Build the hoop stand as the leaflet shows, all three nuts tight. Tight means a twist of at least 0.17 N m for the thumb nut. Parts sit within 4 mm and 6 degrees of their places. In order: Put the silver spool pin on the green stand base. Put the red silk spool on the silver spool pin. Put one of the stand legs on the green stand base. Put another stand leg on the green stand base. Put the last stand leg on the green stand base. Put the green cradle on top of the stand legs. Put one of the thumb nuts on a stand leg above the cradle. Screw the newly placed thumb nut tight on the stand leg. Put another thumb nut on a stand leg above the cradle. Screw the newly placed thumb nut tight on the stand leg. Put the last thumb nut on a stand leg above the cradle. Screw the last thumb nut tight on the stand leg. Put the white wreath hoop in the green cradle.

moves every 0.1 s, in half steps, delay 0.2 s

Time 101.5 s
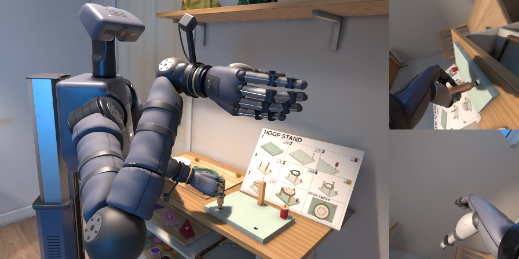C516 R538513370600500496496507400096t515488623i521606624m504606625r487607622l472604602e472573349 L530631498565549558433500575005t516469624i517441626m506455563r490457556l478459551e461619564

L498512501
L500512500
L500510500
L500510500
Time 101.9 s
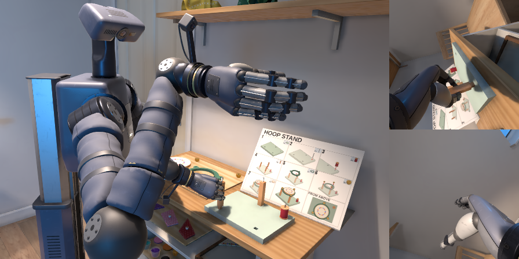C516 R538513370600500496496507400096t515488623i521606624m504606625r487607622l472604602e472573349 L530633498565549558433500575005t517469624i517441626m506455563r490457556l478459551e460619564

L500510500
L500508500
L498506501
hold
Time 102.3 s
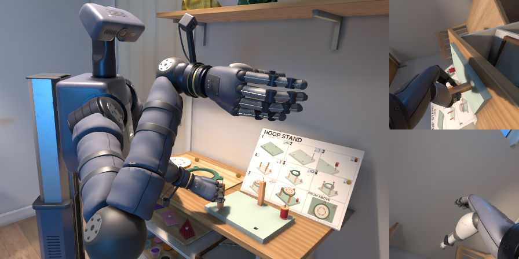C516 R538513370600500496496507400096t515488623i521606624m504606625r487607622l472604602e472573349 L530636498565549558433500575005t517469624i517441626m506455563r490457556l478459551e460619564

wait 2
Lt501491498i501509497
L499500498t501500500i500500501
L497496497t500501500i500499500
L494490496t500503500i500498500
